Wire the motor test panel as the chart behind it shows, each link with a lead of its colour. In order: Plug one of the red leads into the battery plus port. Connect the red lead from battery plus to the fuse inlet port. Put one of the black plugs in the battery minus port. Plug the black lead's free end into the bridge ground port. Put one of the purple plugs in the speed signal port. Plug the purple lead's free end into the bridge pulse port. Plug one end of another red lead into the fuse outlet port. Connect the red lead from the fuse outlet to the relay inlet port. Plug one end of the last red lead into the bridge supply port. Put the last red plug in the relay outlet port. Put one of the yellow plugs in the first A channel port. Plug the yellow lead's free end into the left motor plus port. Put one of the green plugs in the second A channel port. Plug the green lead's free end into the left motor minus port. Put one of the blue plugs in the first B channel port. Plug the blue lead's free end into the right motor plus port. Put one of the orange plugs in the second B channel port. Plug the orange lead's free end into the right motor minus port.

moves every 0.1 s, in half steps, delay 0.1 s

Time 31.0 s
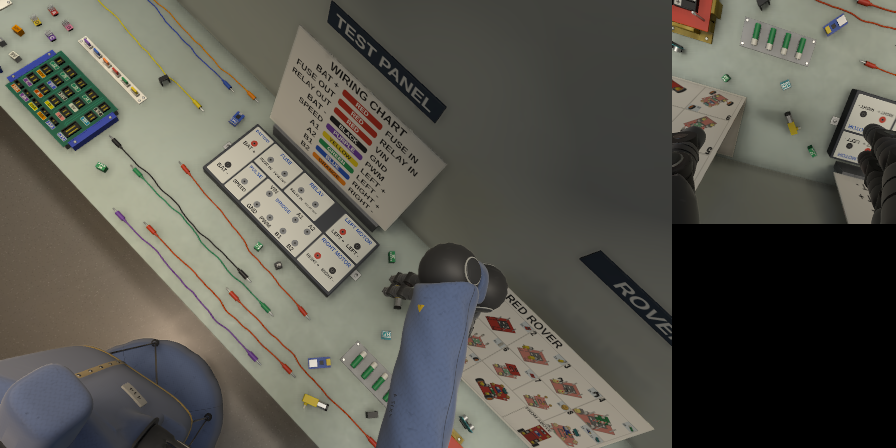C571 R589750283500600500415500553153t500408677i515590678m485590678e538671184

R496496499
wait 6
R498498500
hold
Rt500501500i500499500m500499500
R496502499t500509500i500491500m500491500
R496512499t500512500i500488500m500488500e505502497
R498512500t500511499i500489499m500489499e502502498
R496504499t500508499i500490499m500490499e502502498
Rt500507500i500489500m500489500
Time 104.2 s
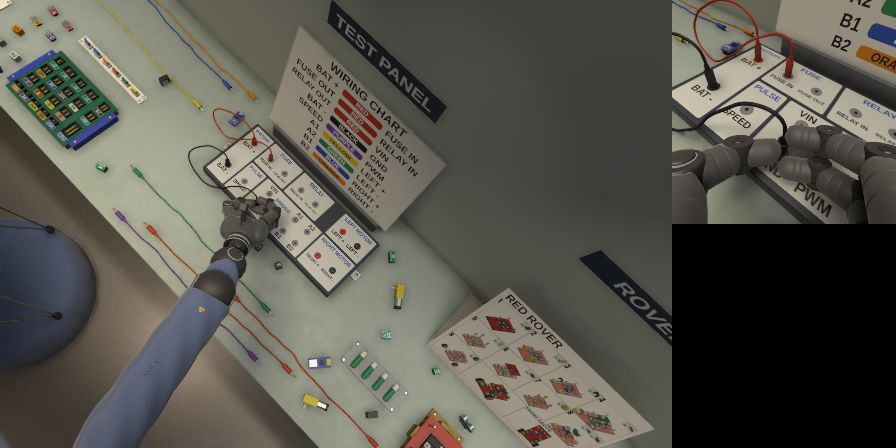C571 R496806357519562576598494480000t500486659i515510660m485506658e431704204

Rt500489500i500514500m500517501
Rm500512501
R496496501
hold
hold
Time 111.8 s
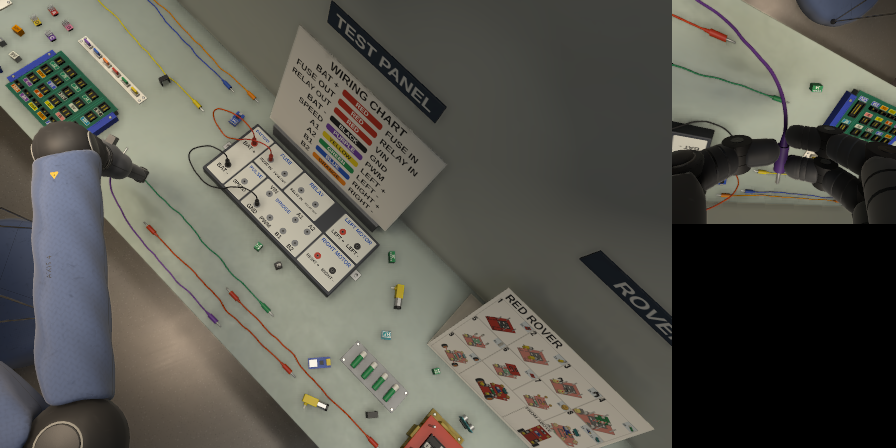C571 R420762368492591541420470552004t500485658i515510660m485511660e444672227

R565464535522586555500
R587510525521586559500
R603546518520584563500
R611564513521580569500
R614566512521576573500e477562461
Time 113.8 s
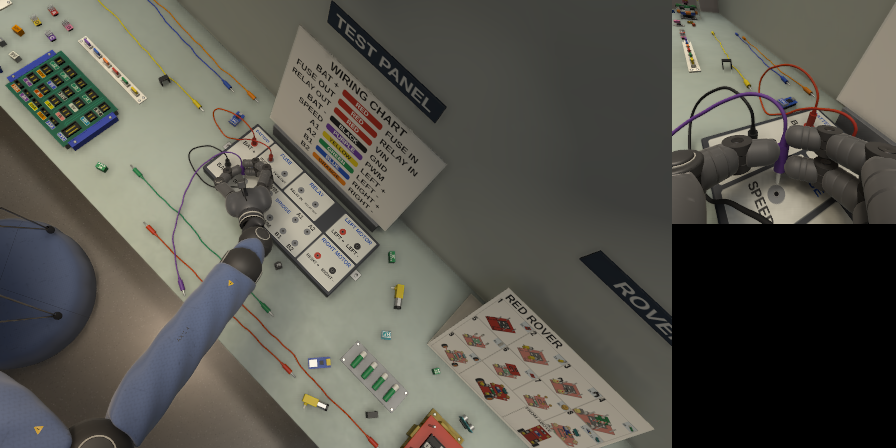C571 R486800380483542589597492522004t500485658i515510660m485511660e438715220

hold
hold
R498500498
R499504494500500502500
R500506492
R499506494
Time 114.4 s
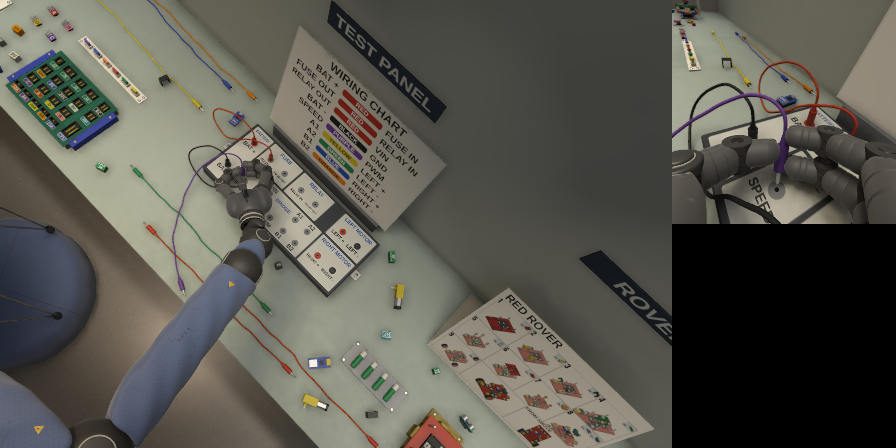C571 R486802379483542589597492522004t500485658i515510660m485511660e438715220

R498508498
R498508502
R498506502
R498502498
R499498494
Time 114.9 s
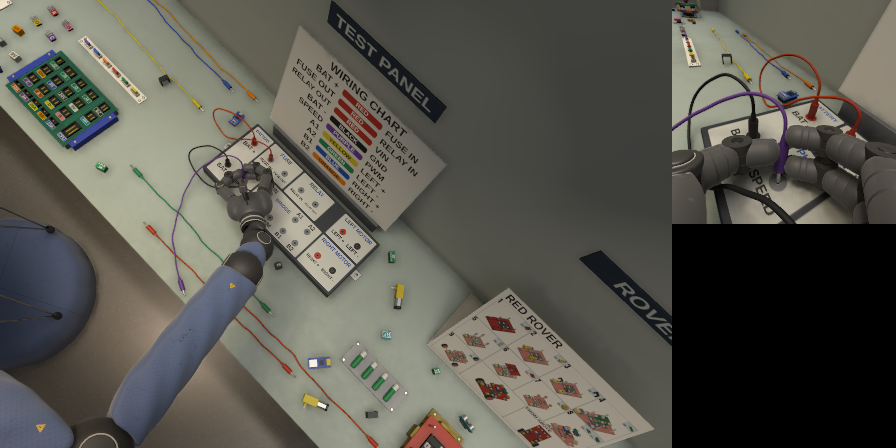C571 R486804378483542589597492523004t500485658i515510660m485512660e438717220

R500496488
R501498486t500503499i500498499m500497498
R501498486
R501500486498500500500t500505498i500497499m500496498
R501500486494500499500
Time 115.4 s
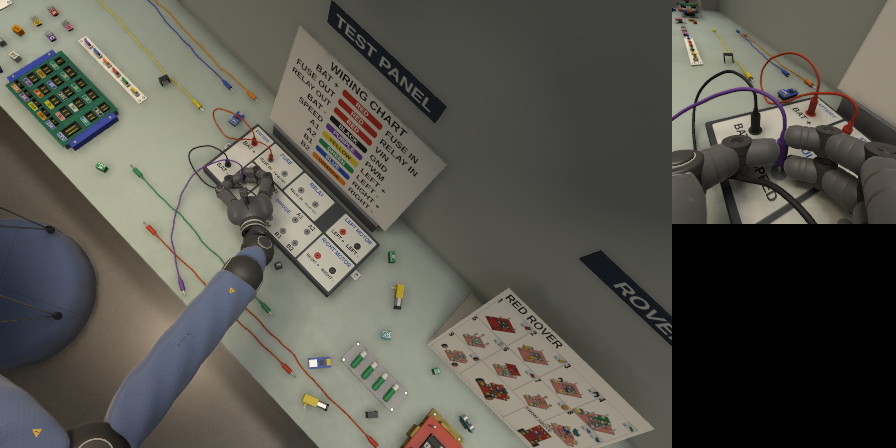C571 R486804375483542589597492522004t500484659i515510660m485511660e437716219

R502502492488500498500
R501506496484500497500t500506497i500496498m500496498
R499508496478500496500
R499512496476500495500
R498512500481500494500
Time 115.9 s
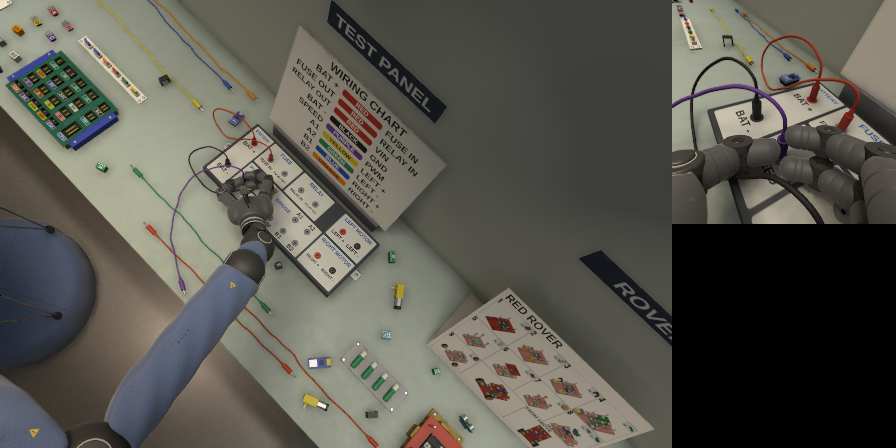C571 R487805373484554583597493523001t500485659i515510660m485507658e438712219

R498518500482500497500
R496522499484500497500
R496522501488500498500e512494521
R496516499492500498500
R496512499
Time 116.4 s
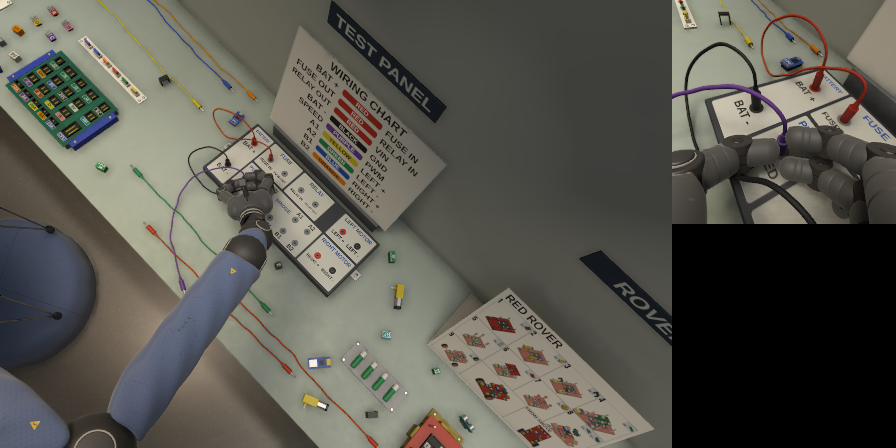C571 R487807373486563576597493524002t500485659i515510658m485507658e441709223

R496504499500500500500
R496494499506500501500
R496488501
R495484503
R495484505
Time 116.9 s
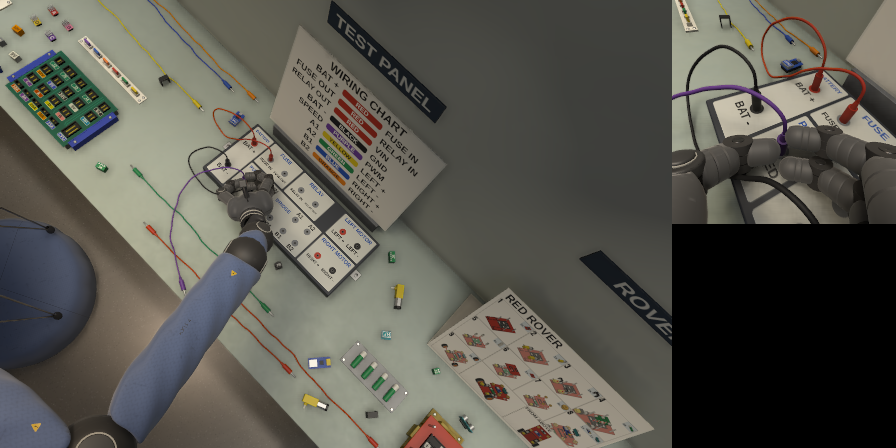C571 R487806373485562577597494524001t500485660i515510660m485507658e441709222

Rt500506496i500495498m500499500
R497490504
hold
R498496500500500500500
hold
hold
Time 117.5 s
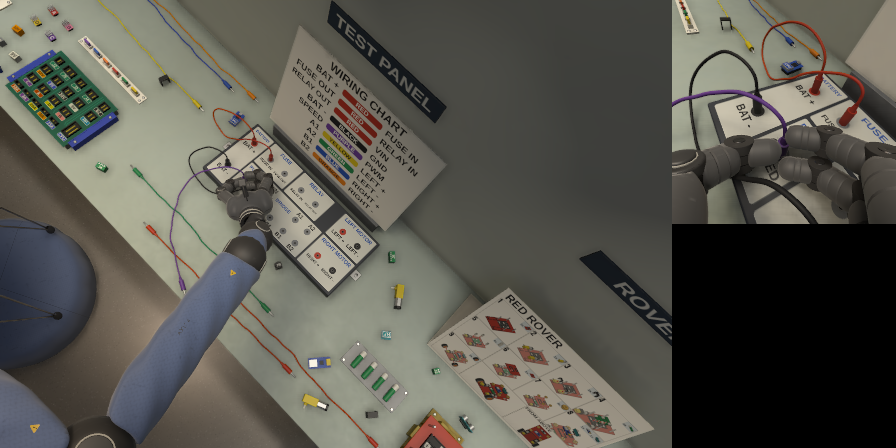C571 R487805373485562577597494524000t500486659i515510660m485506658e440708221

hold
R498496502
Rt500503498i500498499m500503501
R497492504t500495500i500506500m500511502
Rt500489500i500513500m500517502
Rt500488500i500514500m500516501
hold
Rt500497500i500504500
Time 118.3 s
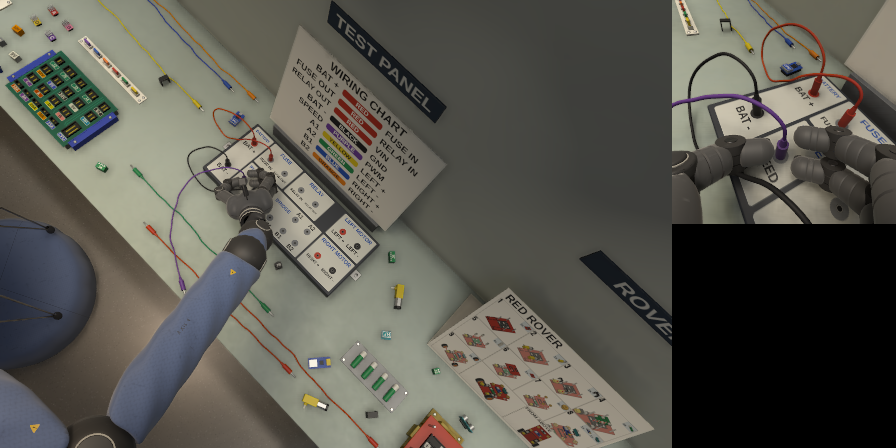C571 R487805373485562577597494524021t500477659i515520660m485520660e440708221

hold
hold
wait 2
R499492496
R500486490
R501468482
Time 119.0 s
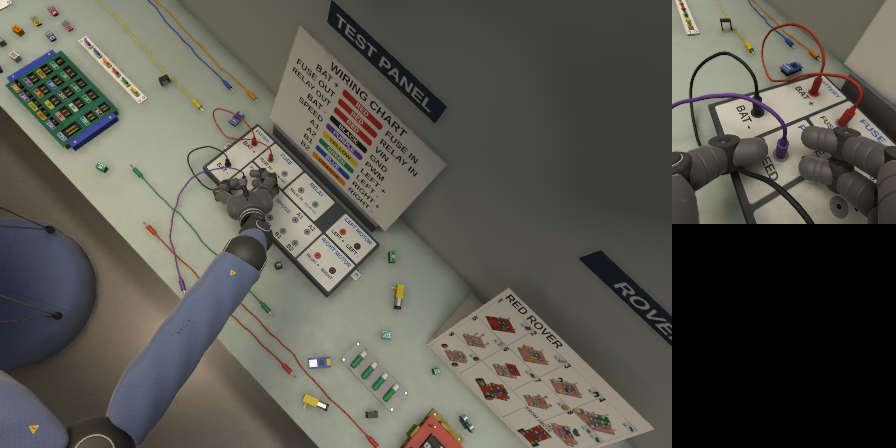C571 R487804372485562577597494524028t500474659i515524660m485525660e440708221

R501448474
R493434460494498497500
R482432444487498495500
R461446425475498493500e480448455
R442472407461496490500e477446459
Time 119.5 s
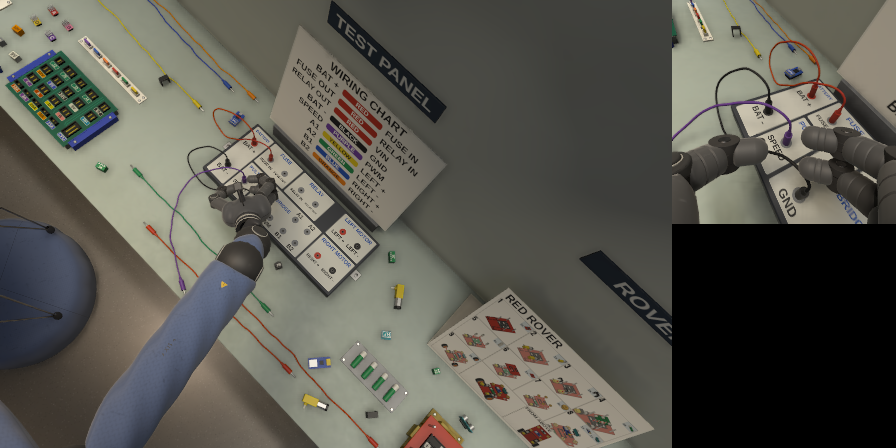C571 R485790361487567573597493524028t500474659i515524660m485525660e436701212

R431498395453494489500e478458465
R425520390449494488500e488470477
R425536390447494488500e494478489
R427540392447494488500
R429546395447492490500
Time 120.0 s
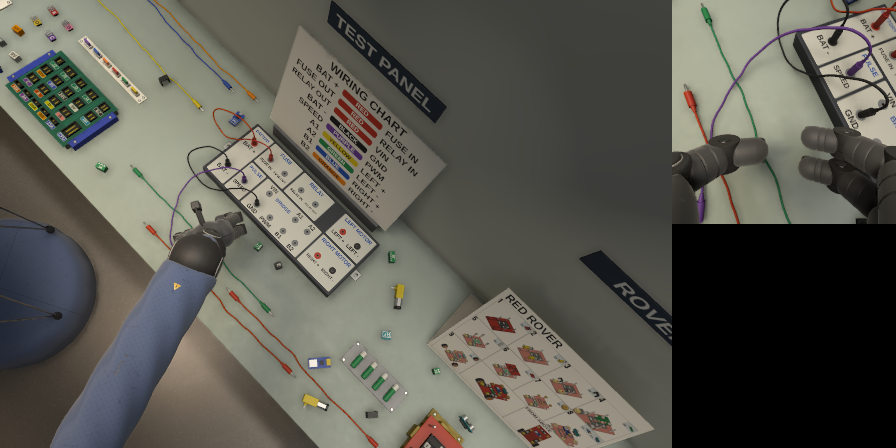C571 R466796329495593535595494532028t500474659i515524660m485525660e430690202

R430546397449492490500
R441546413457494492500
R454544434466496496500e516502521
R468538457476498497500
R482526476484498497500
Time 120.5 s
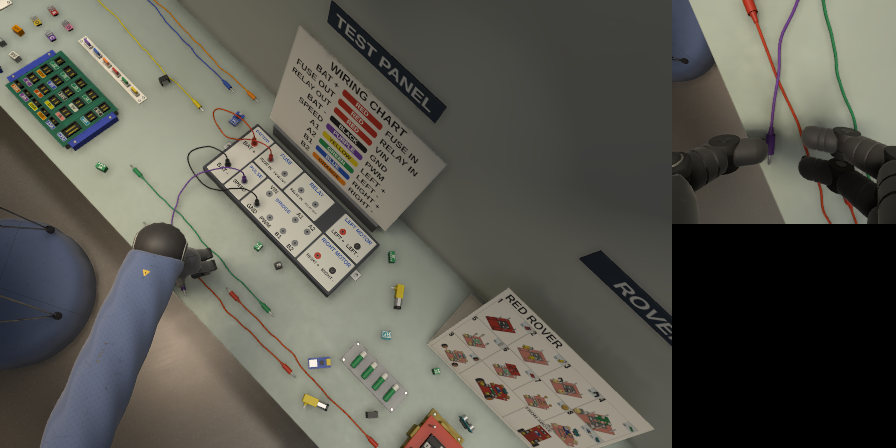C571 R453807308500600505593499537028t500474659i515524660m485525660e431690204

R490512490
hold
hold
R496498501
hold
hold
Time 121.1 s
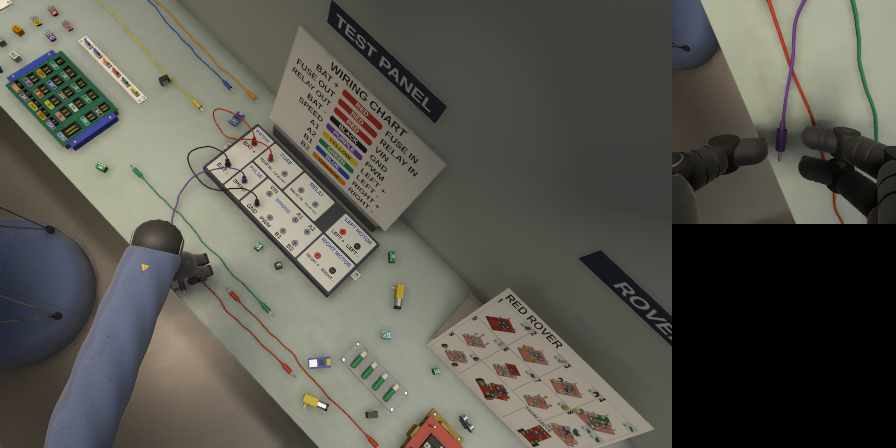C571 R451810306501600500593500538028t500474659i515524660m485525660e433691206

R496518501500504500500t500507500i500495500m500495500
R496536501500506500500
R496538501t500506500i500495500m500495500
R498530502500502500500t500503500i500495500m500495500
R498518500t500502500i500495500m500495500
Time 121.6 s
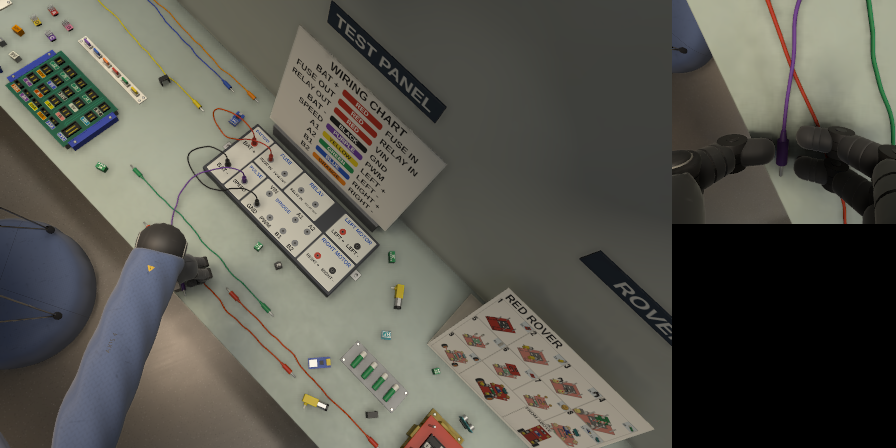C571 R451817306500600500594500535017t500481659i515519660m485520660e434693207

R496508499t500502500i500495500m500495500
Rt500503500i500495500m500495500
Rt500504500i500495500m500495500
Ri500495500m500495500
Rt500499500i500495500m500499500
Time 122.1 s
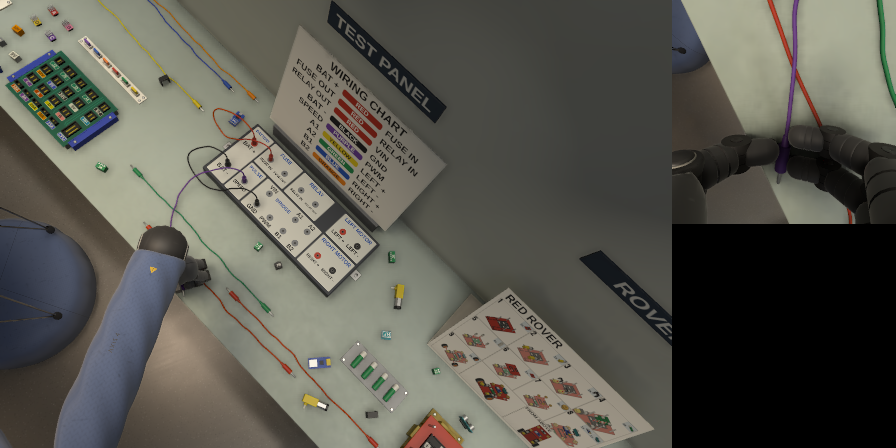C571 R451819306500600500594500535006t500484659i515513660m485513660e434695208

Rt500501499i500499499m500499499
Rt500503498i500497498m500497498
Rt500506497i500497498m500495498
Ri500496498m500495498
hold
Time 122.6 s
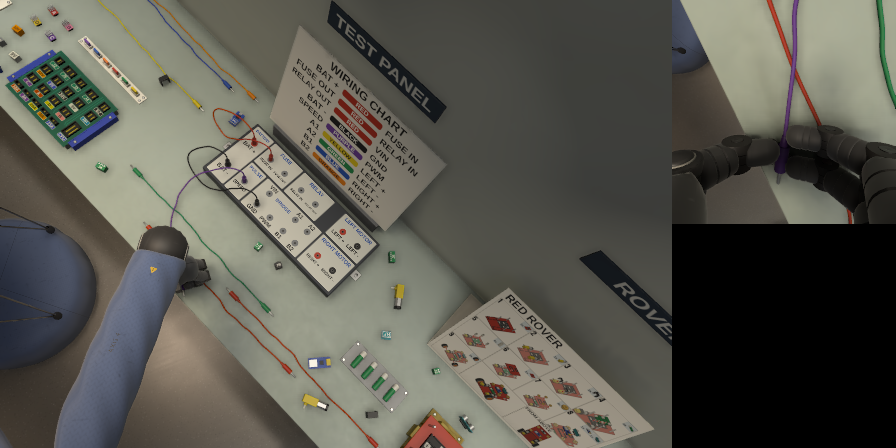C571 R451819306500600500594500535005t500485658i515511660m485512660e434695208

R498492502
R500482502
R501464504502500498500
R505444507504502499500e489478482
R517418518511506498500e481470470
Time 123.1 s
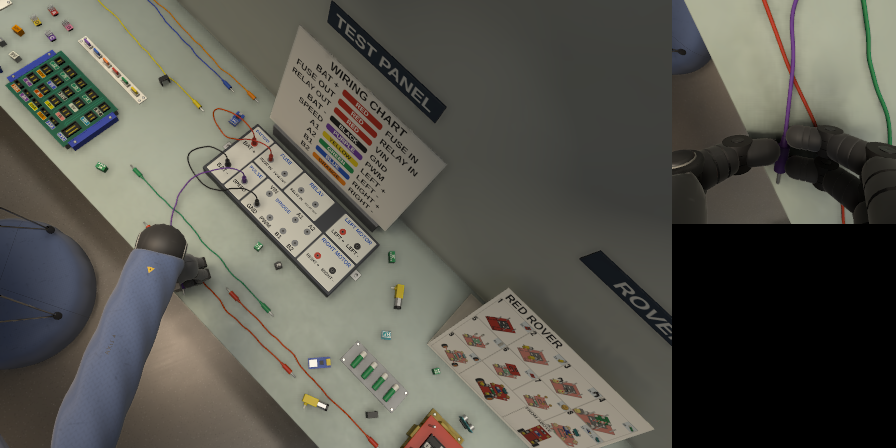C571 R451814307501600501594499535004t500485658i515511660m485512660e433694207

R531398530519508498500
R543390541527510497500
R556388549535512499500
R563388555539514499500
R566394560543516498500
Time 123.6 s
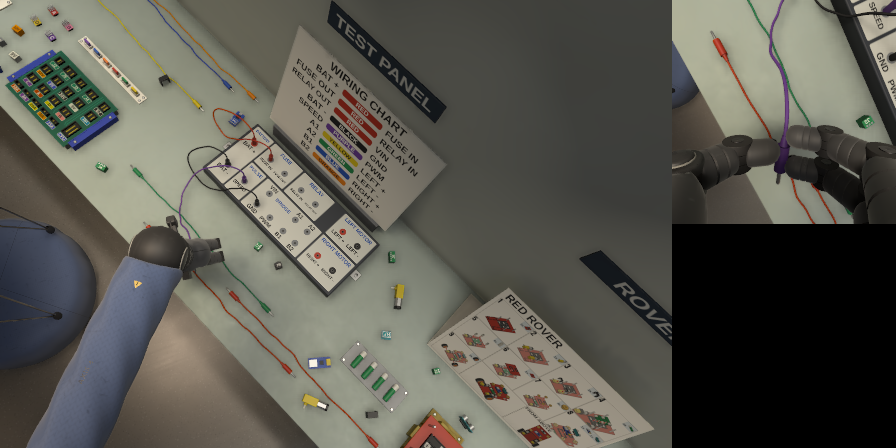C571 R463787317504597524596490524004t500485658i515511660m485512660e427687197

R575416567549518499500e467498461
R581444575553518500500e475508473
R588482580557518503500e485522485
R591522579560518503500e495534493
R586552572558516503500
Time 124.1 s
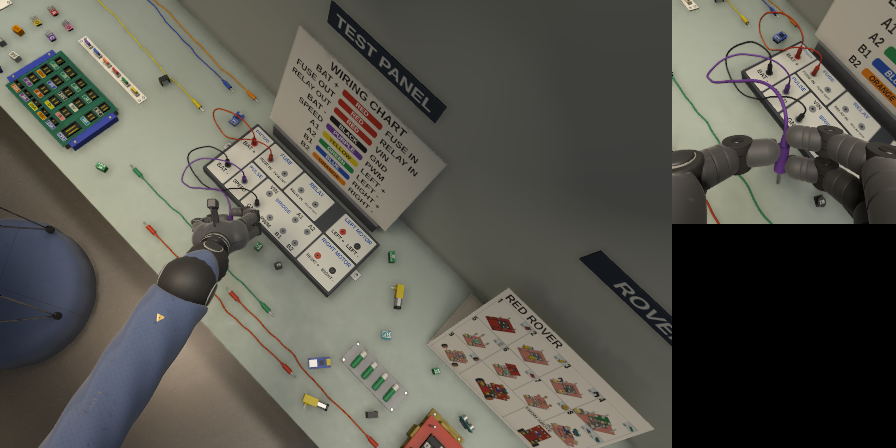C571 R488774340510574566599487501004t500485658i515511660m485512660e422689192

R577570564552514504500
R561578552544510504500
R545580541534508502500
R529574530526506501500
R519566520518506499500
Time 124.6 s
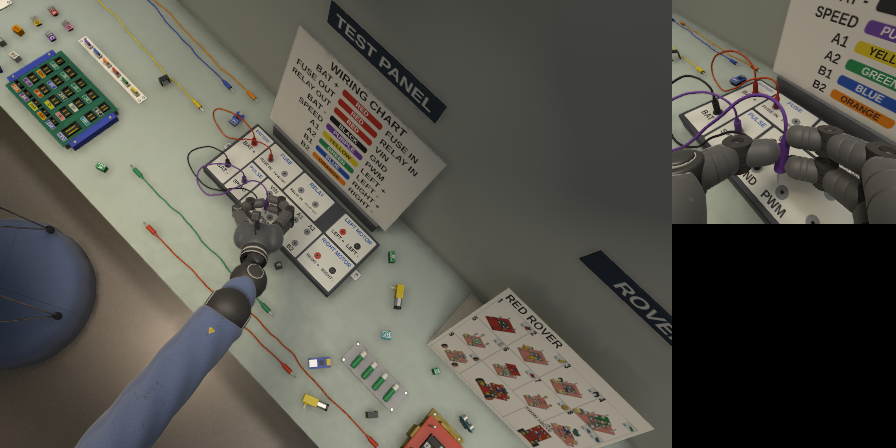C571 R503790353512549586599493490004t500485658i515511660m485512660e427700199

R510552510512504500500
R504536509
R501518504504502499500
Re503506507
R496498499500502500500
